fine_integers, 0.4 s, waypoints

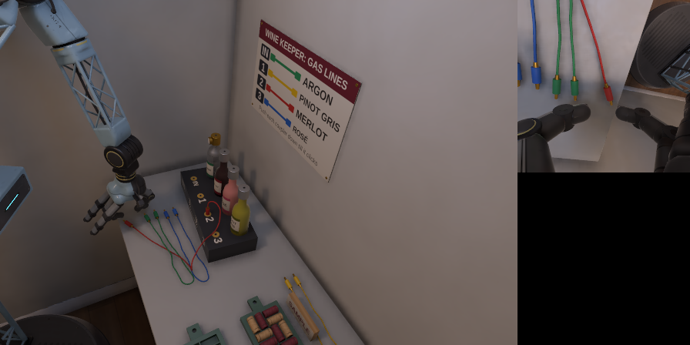R 354 372 49, -8 4 -100, -79 -61 4, 36, tips 0 -31 157, 30 125 157, 0 28 161, -30 125 157. Base. Camera 677 -432 942, 10 76 -64, 99 -3 12
35429,37168,4910,28077,-13916,-1422,3603,0,-3143,15718,3034,12471,15682,0,2790,16060,-3034,12477,15668,0,0,0

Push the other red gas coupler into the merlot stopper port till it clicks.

35448,37051,4818,28174,-13738,-1440,2877,0,-2944,15896,3034,12383,15770,0,2137,15868,-3034,12371,15773,21,0,3
